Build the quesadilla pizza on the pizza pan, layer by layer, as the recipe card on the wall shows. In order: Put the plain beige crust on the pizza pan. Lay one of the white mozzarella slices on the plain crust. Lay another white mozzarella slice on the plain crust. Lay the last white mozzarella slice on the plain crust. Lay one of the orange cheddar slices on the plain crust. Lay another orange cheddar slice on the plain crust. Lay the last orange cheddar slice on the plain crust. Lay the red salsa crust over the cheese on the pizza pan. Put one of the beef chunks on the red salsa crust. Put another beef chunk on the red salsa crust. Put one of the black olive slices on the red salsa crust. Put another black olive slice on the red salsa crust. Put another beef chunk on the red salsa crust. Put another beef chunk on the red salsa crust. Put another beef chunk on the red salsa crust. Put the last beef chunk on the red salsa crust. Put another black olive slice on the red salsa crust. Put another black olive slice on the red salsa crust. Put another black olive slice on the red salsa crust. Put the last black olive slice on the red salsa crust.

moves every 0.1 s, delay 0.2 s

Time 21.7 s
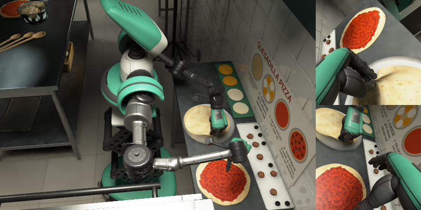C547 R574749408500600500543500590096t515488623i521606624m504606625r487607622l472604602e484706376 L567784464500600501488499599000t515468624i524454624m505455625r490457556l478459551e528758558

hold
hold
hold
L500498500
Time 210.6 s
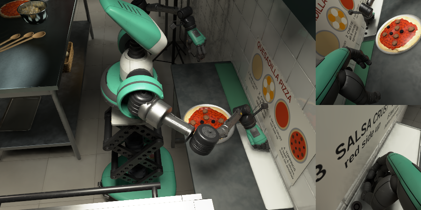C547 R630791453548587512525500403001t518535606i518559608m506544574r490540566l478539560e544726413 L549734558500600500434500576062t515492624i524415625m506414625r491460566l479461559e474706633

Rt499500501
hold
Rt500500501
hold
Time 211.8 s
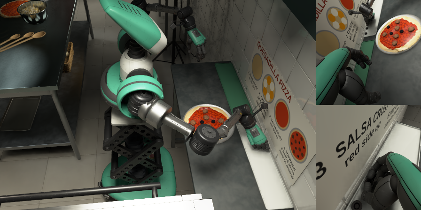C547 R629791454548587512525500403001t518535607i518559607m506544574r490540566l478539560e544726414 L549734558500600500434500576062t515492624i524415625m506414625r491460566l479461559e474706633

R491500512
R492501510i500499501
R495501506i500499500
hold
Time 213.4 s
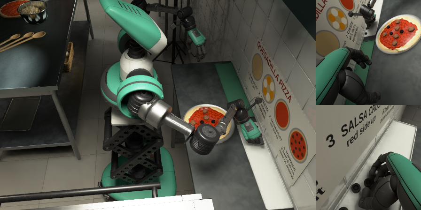C547 R624789460548587512525500403018t517524606i517570608m506544574r490540566l478539560e545726415 L549734558500600500434500576062t515492624i524415625m506414625r491460566l479461559e474706633

R501500499500500502500
R502501498499500506500
R502502498498499506500
R501504499
R500505500500500501500
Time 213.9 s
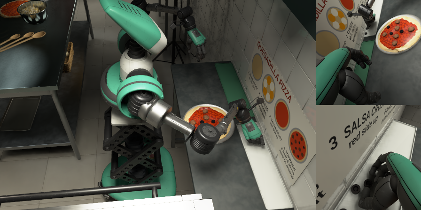C547 R625790460544589511525500403018t517524606i517569608m506544574r490540566l478539560e545726415 L548734558500600500434500576062t515492624i524415625m506414625r491460566l479461559e474706633

R499506500
R499505500
R500505500e501499502
R500505500
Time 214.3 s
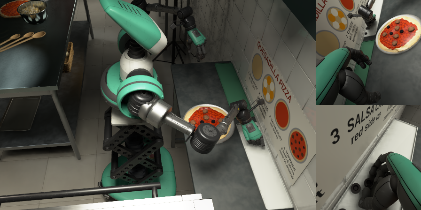C547 R624792459542590511525500403018t517524606i517569608m506544574r490540566l478539560e546727416 L549734558500600500434500576062t515492624i524415625m506414625r491460566l479461559e474706633

R500499500
Ri500501501
hold
R500500500
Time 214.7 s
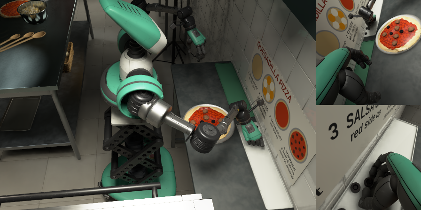C547 R624792459542590511525500403018t517524606i517569607m506544574r490540566l478539560e546726416 L548734558500600500434500576062t515492624i524415625m506414625r491460566l479461559e474706633

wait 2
Rt500502500i500498500
Rt501504500i501495500
Rt501504500
Rt500503500i500495500
Rt500502500i500497500
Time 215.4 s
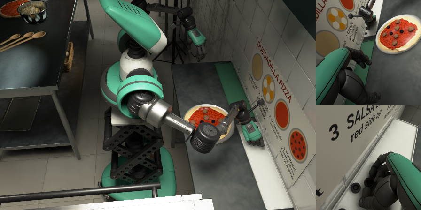C547 R625793459542590511525500403015t517526606i517568608m506544574r490540566l478539560e546726416 L549734558500600500434500576062t515492624i524415625m506414625r491460566l479461559e474706633

Rt500502500
Rt500503500
Rt500500499i500497499m500500499r500500499l501500499
Rm500500498r500500498l501500498
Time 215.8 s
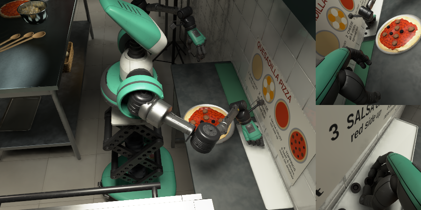C547 R624793459542590511525500403009t517529606i518563608m506543574r490540566l478539560e546726416 L549734558500600500434500576062t515492624i524415625m506414625r491460566l479461559e474706633

R500500500m500500497r500500497
Rt500501500l500500498
Rm500500498r500501498l500501498
hold
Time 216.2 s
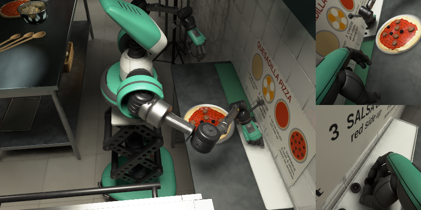C547 R625793459542590511525500403008t517529605i518561607m506543571r490540564l479539558e546726416 L549734558500600500434500576062t515492624i524415625m506414625r491460566l479461559e474706633

R500498500i500498499
R498488501i500498500
R494476503500499500500
R479475511499495501500
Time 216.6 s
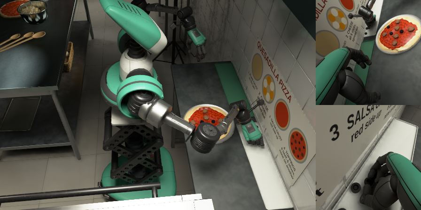C547 R624792459542590511525500403007t517530606i518561607m506543570r490541562l479540556e546726416 L549734558500600500434500576062t515492624i524415625m506414625r491460566l479461559e474706633

R463481519498491502500
R453490524498488502500
R450496525498486503500m500500501l500499501
R449501526498485504500r500500501e496499493
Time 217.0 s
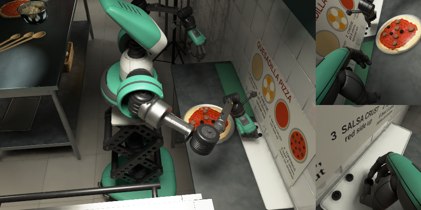C547 R614783465540591513533499406007t517530606i518561608m506543570r490541562l479540556e544723412 L549734558500600500434500576062t515492624i524415625m506414625r491460566l479461559e474706633

R449502526498485503500m500500502e498500497
R449501526498485503500t500500501i500499500r500499502e500501500
R449501526498485503500l500500501e502502504
R449501527498485504500
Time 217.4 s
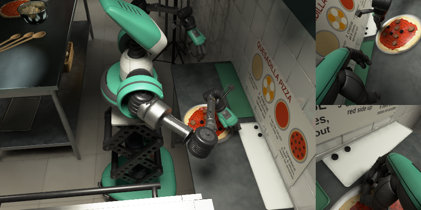C547 R592783477533592519553498415007t517530606i518561608m506543571r490541563l478539557e542723409 L549734558500600500434500576062t515492624i524415625m506414625r491460566l479461559e474706633

R449501527498485504500m500500501
R450501527498485503500
R450501526498485503500e509506520
R454505524498487503500e509508523
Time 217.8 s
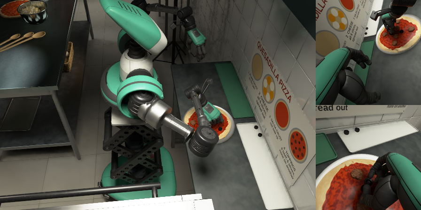C547 R570783488524594523570499428007t517530607i518561608m506543572r490540564l478539558e543725411 L549734558500600500434500576062t515492624i524415625m506414625r491460566l479461559e474706633

R460511521498490502500r500500501l501500501e508512524
R474517514499494502500
R488519507
R496513502
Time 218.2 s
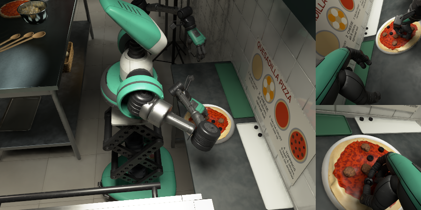C547 R552786498518596524581500441007t517530607i518561608m506543572r490540565l479539558e547729421 L548734558500600500434500576062t515492624i524415625m506414625r491460566l479461559e474706633

R499505500
Rm500501501
hold
hold
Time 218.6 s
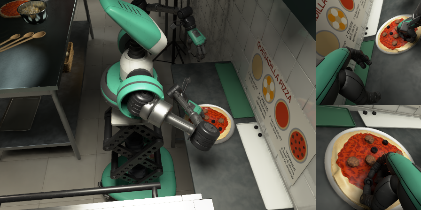C547 R550790499517596524581500442007t517530607i518561608m506543572r490540565l479539559e547733423 L549734558500600500434500576062t515492624i524415625m506414625r491460566l479461559e474706633

Rt500499500i500501500
R500499500t500497500i500505500m500500501
R500498500t500495501i499508500r500500501l500500501
R500497500t500496500i499507499
R503488498
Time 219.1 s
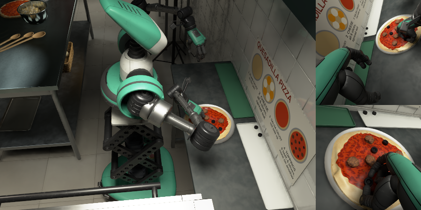C547 R550790499517596524581500442011t517528607i518564608m506544574r490540565l479539559e547733423 L549734558500600500434500576062t515492624i524415625m506414625r491460566l479461559e474706633

R508478496
R522478490501504498500e499484487
R538486484502509497500e496484482
R548494480503513497500e493489481
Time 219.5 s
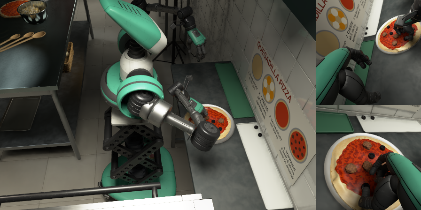C547 R553784498517596524581500442017t517525607i517569607m506544574r490540566l479539560e547731421 L548734558500600500434500576062t515492624i524415625m506414625r491460566l479461559e474706633

R550499479503514497500e493493484
R550501479503514496500e494496488
R550501479503514495500e496497492
R550501478503514495500e497498495
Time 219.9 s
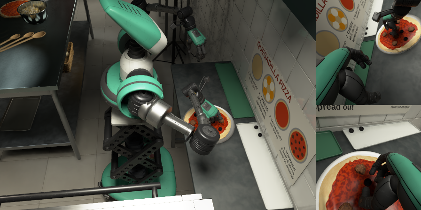C547 R573782489526594523569499428017t517525607i517569607m506544574r490540566l479539560e545725414 L549734558500600500434500576062t515492624i524415625m506414625r491460566l479461559e474706633

R550501478503515496500e500498500
R550502479502515496500
R550502480502514496500
R550501480503514496500
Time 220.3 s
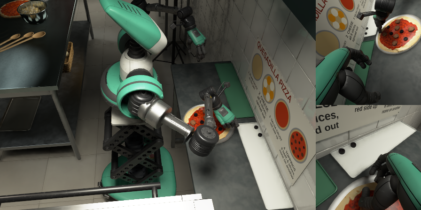C547 R595783480536591520552499415017t517525607i517569607m506544574r490540566l479539560e544724411 L548734558500600500434500576062t515492624i524415625m506414625r491460566l479461559e474706633

R550502479503514495500e506500510
R547503481503513495500
R542504483502511496500
R530508488501507498500
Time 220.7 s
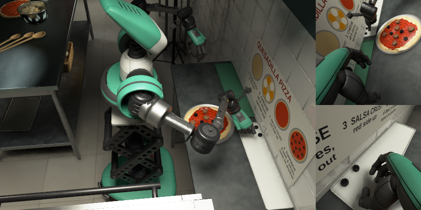C547 R617784470545588515534499406017t517525607i517569607m506544574r490540566l479539560e545725415 L548734558500600500434500576062t515492624i524415625m506414625r491460566l479461559e474706633

R517512493
R507509497
R502504499500500499500
hold
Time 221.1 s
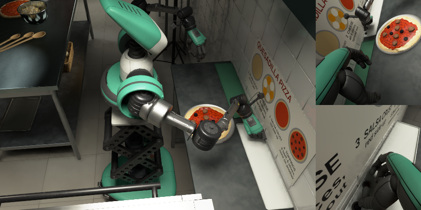C547 R628788466548587512525500403017t517525607i517569607m506544574r490540566l479539560e547727420 L549734558500600500434500576062t515492624i524415625m506414625r491460566l479461559e474706633

hold
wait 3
R499500501
hold
hold
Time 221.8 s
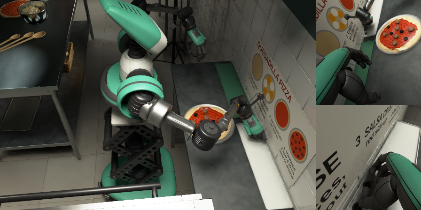C547 R628788466549587513525500403017t517525607i517569607m506544574r490540566l479539560e547727420 L549734558500600500434500576062t515492624i524415625m506414625r491460566l479461559e474706633

hold
Rt500506500i500496501
Ri501490501
Ri501493500
Ri501494500
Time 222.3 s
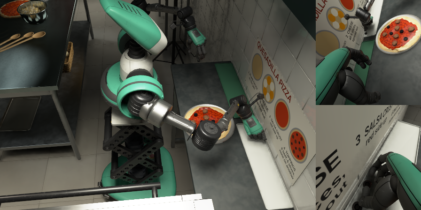C547 R628788466548587513525500403013t517527607i517567608m506544574r490540566l479539560e547727420 L549734558500600500434500576062t515492624i524415625m506414625r491460566l479461559e474706633

hold
Rt500501500i500498500
Rt500502500
Rt500503500
Rt500501499i500498499
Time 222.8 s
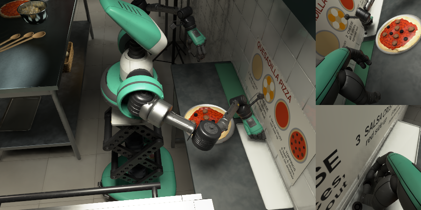C547 R628788466549587513525500403006t517531607i518560608m506544574r490540566l479539560e547727420 L549734558500600500434500576062t515492624i524415625m506414625r491460566l479461559e474706633

Rt501504497i501494497m500500498r500500498l500500498
R500500500t500500499i500499499m500500501r499500500l500500499
R501502501t500503499i500497499m500500499r500500499
R501505501t500500501i500503501m500500501r500500501l500500501
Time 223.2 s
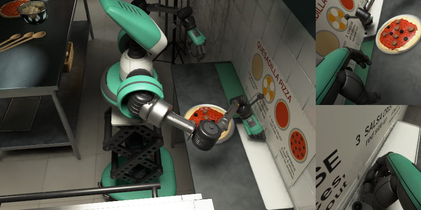C547 R628788466549587513525500403002t517534606i518558607m506544573r490540566l479539559e547727420 L549734558500600500434500576062t515492624i524415625m506414625r491460566l479461559e474706633

R501505501t500500501
R500505500
R500505500
R500505499
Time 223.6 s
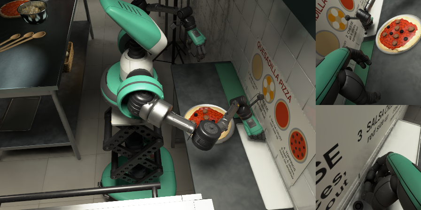C547 R628790466548587513525500403001t518535606i519558607m506543574r490540566l478539559e548728421 L549734558500600500434500576062t515492624i524415625m506414625r491460566l479461559e474706633

R500504500
R500500500i499500501
R500499500
hold
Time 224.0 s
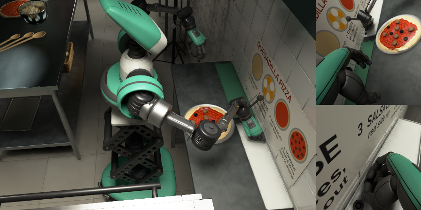C547 R628791466549586513525500403001t518535606i519559607m506544574r490540566l478539559e547729421 L548734558500600500434500576062t515492624i524415625m506414625r491460566l479461559e474706633

hold
hold
hold
hold
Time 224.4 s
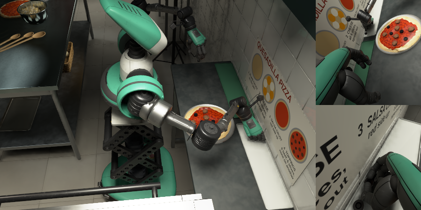C547 R628791466548587513525500403001t518535606i518559608m506544574r490540566l478539559e547729421 L549734558500600500434500576062t515492624i524415625m506414625r491460566l479461559e474706633

hold
Rt499500501
R500500497
R499500491
R498501485i500501500
R497501481t500501500
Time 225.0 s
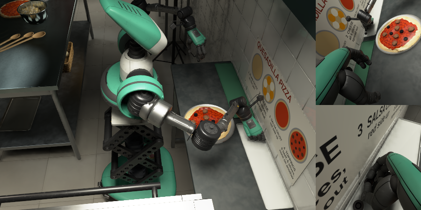C547 R628791466548587513525500403002t517534607i518559608m506544574r490540566l478539559e547729421 L548734558500600500434500576062t515492624i524415625m506414625r491460566l479461559e474706633

R497501479
R498500481i500499500
R498500485t499501499i500499500
R499500492
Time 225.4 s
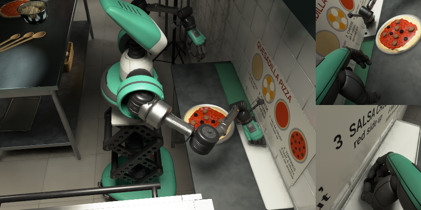C547 R627791459549587513525500403002t518534607i518560608m506544574r490540566l478539559e545729415 L548734558500600500434500576062t515492624i524415625m506414625r491460566l479461559e474706633

hold
hold
R500499500t499496500i499504500
R500498500t499490501i499510500
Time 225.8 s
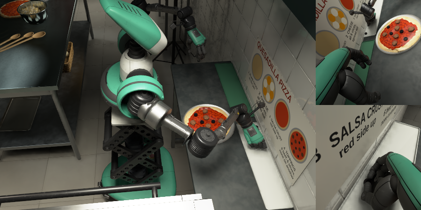C547 R627791455548587513525500403001t517535606i518559608m506544574r490540566l478539559e543728412 L548734558500600500434500576062t515492624i524415625m506414625r491460566l479461559e474706633

R500497500t499487501i499510499
R500496500t500491501
R500496500t501497500i500502500
R500497500t501501499
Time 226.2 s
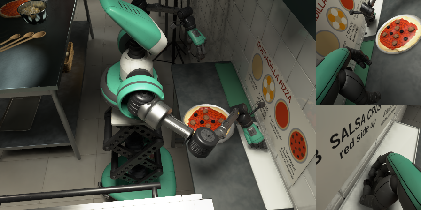C547 R627791455548587513525500403014t516526607i517567608m506544574r490540566l478539559e543728412 L549734558500600500434500576062t515492624i524415625m506414625r491460566l479461559e474706633

hold
hold
hold
R501500500500500502500
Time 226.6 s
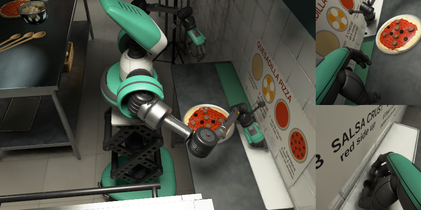C547 R627789455548587513525500403017t517524606i517569608m506544574r490540566l478539559e543728412 L549734558500600500434500576062t515492624i524415625m506414625r491460566l479461559e474706633

R501501501499500506500
R501501501498500506500
R500503501
R500505501500500501500e502498503
R499506500
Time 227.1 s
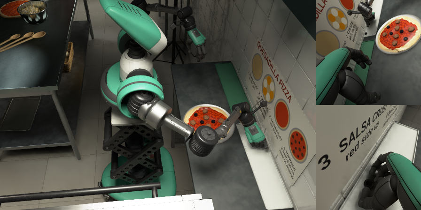C547 R627790455543590511525500403017t517524606i517569608m506544574r490540566l478539559e544728414 L549734558500600500434500576062t515492624i524415625m506414625r491460566l479461559e474706633

R500504500
R500505499
R500505500
R500500500
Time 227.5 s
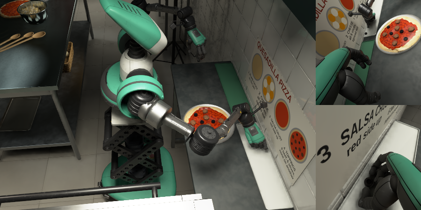C547 R627792455542590511525500403017t517524606i517569608m506544574r490540566l478539559e545727414 L548734558500600500434500576062t515492624i524415625m506414625r491460566l479461559e474706633

hold
Ri499501500
hold
hold
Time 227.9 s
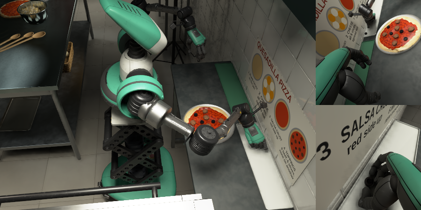C547 R627793455542590511525500403017t517524606i517569608m506544574r490540566l478539559e545728415 L548734558500600500434500576062t515492624i524415625m506414625r491460566l479461559e474706633

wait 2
Rt500505500i500496500
hold
Ri500495500
Ri500495500
Rt500501500
Rt500502500i500498500
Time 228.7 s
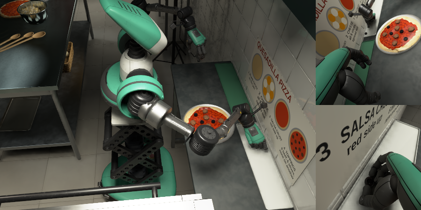C547 R627793455542590511525500403011t517528606i517566607m506544574r490540566l478539559e544728415 L549734558500600500434500576062t515492624i524415625m506414625r491460566l479461559e474706633

Rt500499500
Rt500500499i500498499m500500498r500500498l501500499
Rm500500497r500500497l501500498
hold
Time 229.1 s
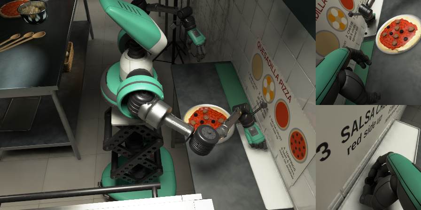C547 R627793455542590511525500403009t517529606i518563608m506543574r490540566l478539559e544728415 L548734558500600500434500576062t515492624i524415625m506414625r491460566l479461559e474706633

Rt500501500m500500498r500501498l500501498
hold
Ri500499500m500500499r500501499
R499492501i500498500l500500499
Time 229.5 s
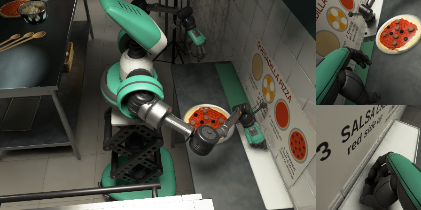C547 R627793455542590511525500403008t517530606i518562607m507544571r490541563l479540557e544728415 L549734558500600500434500576062t515492624i524415625m506414625r491460566l479461559e474706633

R497479502
R488474511499497500500t500501500
R475478523499493501500
R465487532499490502500i500498500e499494496
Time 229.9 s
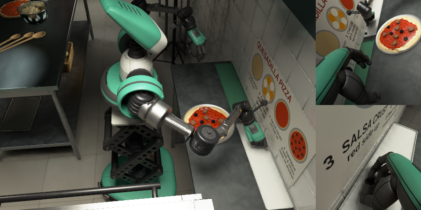C547 R626787456542590511525500403007t517530606i518561607m507544570r490541562l479540556e544727414 L549734558500600500434500576062t515492624i524415625m506414625r491460566l479461559e474706633

R461494536499487503500
R460499538498486503500
R459502537498486503500l500500501
R460501538499486502500m500500501r500500501e504502507
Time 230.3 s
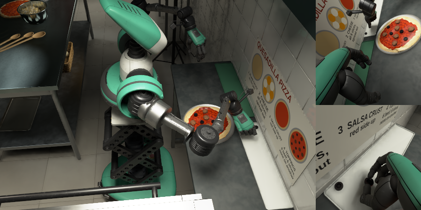C547 R611782470538591516541499409007t517530606i518561608m507543570r490541562l479540556e544724412 L548734558500600500434500576062t515492624i524415625m506414625r491460566l479461559e474706633

R460500538499486502500e506501510
R460500537499486503500m500500502r500499501l501499501e506503513
R460500537498486503500i500499500r500499501e507504516
R463504535499488503500e507506519
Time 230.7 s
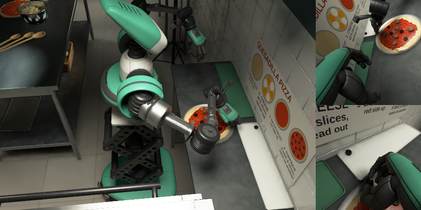C547 R594783486531593521558499419006t517530606i518561608m507543571r490541563l478540557e545725415 L549734558500600500434500576062t515492624i524415625m506414625r491460566l479461559e474706633

R467510531499490502500m500500501r500500501l500500501e506509520
R476515522499493501500e504510516
R488518512500497501500e501510510
R496515504e499507504
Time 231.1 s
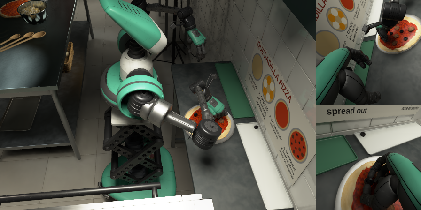C547 R579785500525594524571500429006t517531606i518561608m507543572r490540564l479539558e548728422 L548734558500600500434500576062t515492624i524415625m506414625r491460566l479461559e474706633

R499507500
hold
R500500500m500500501
hold
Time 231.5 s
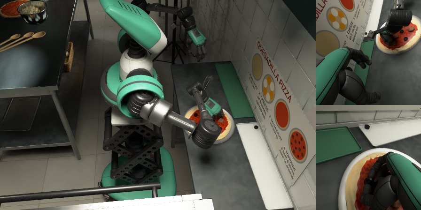C547 R577790502524594525572500430006t517531606i518561608m507543572r490540565l479539558e548731425 L549734558500600500434500576062t515492624i524415625m506414625r491460566l479461559e474706633

Rt500499500i500500499
R500499500t500497500i500504499r500500501l500500501
R500498499t500494501i499507500m500500501
R500498499i499508500r500500501
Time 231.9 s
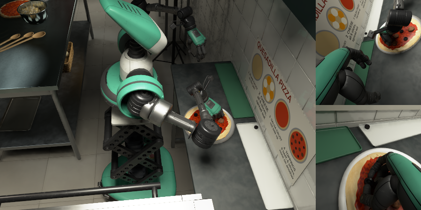C547 R577790502524594525572500430007t517530606i518561608m507543573r490540565l479539558e548731425 L549734558500600500434500576062t515492624i524415625m506414625r491460566l479461559e474706633

R501491499t500497500i499505500
R503481499
R514479493500503499500
R529484486501508498500e501490493
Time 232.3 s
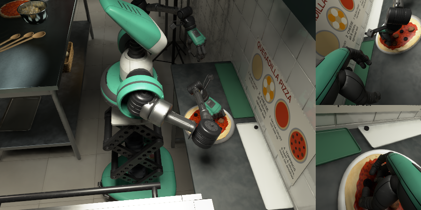C547 R577787502524594525572500430017t517524607i517569608m507543574r490540566l478539559e548730424 L549734558500600500434500576062t515492624i524415625m506414625r491460566l479461559e474706633

R540491481502513496500e500493494
R544498479503516496500e500497498
R545501479503516495500
R545502478503516495500
